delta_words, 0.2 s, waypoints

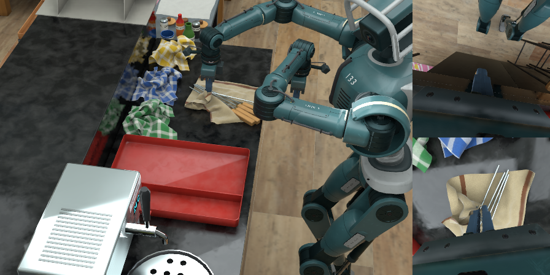R 23 1308 1699, -3 100 0, 15 0 99, 7. L 321 1316 1647, -1 100 0, -17 -1 -99, 0. Base. Camera 1359, 1 67 74, 100 -1 0

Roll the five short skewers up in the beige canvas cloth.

R right 0 open 2
